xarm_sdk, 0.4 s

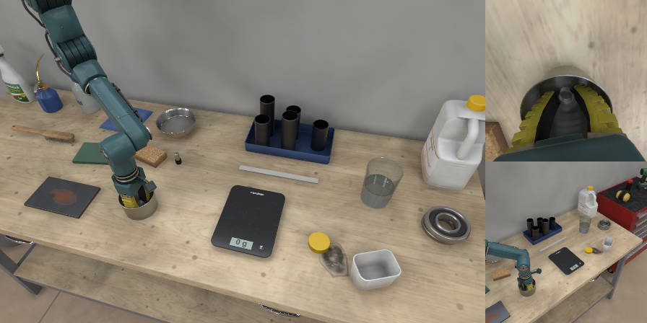R 136 -155 11, 0 0 -100, 0 -100 0, 28. Base. Camera 645 -653 824, -23 66 -72, 96 28 -5
arm.set_servo_cartesian([136.0, -154.8, 11.0, 179.9, -0.2, 0.0])
arm.set_gripper_position(255)
base.move(0.0, 0.0, 0.0)

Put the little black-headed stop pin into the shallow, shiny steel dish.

arm.set_servo_cartesian([136.1, -154.8, 37.2, 180.0, -0.1, 0.0])
arm.set_gripper_position(245)
